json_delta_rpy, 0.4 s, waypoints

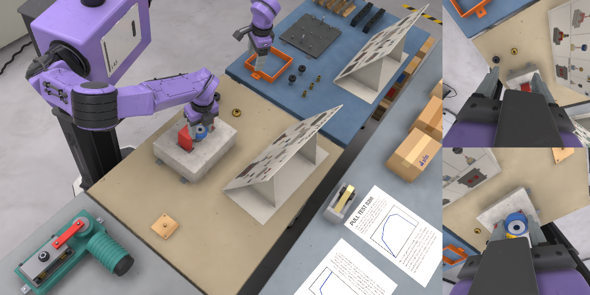R 432 -78 235, 0 -1 -100, -58 -82 0, 46. L 484 260 282, 0 0 -100, 64 -77 0, 70. Base. Camera 716 -770 1237, -16 54 -82, 91 40 8

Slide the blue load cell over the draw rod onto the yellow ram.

{"right": {"position": {"x": -28.8, "y": 74.6, "z": 35.2}, "rotation": {"roll": 0.2, "pitch": 0.1, "yaw": -0.1}, "grip": 0.39}, "left": {"position": {"x": -0.2, "y": 0.1, "z": 0.2}, "rotation": {"roll": -0.1, "pitch": 0.0, "yaw": 0.0}}}
